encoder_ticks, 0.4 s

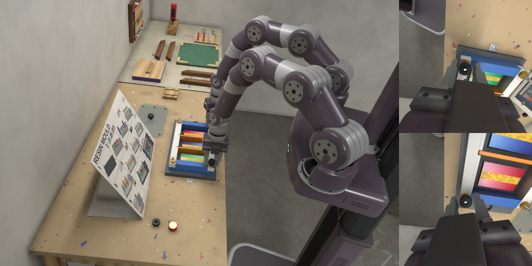R joints 15 58 24 79 0 19 -140, 467 -296 85, 0 0 -100, 81 59 0, 38. L joints -35 56 26 82 -2 17 143, 396 -39 84, 0 1 -100, 96 28 0, 38. Torso joints 878. Base. Camera 253 839 922, 18 -76 -62, -94 -31 11
2214,2706,2321,2944,2045,2269,453,38,1655,2686,2339,2977,2027,2241,3671,38,878,0,0,2048

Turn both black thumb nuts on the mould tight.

2216,2706,2323,2943,2053,2268,221,22,1657,2684,2342,2974,2038,2242,3883,22,878,0,0,2048
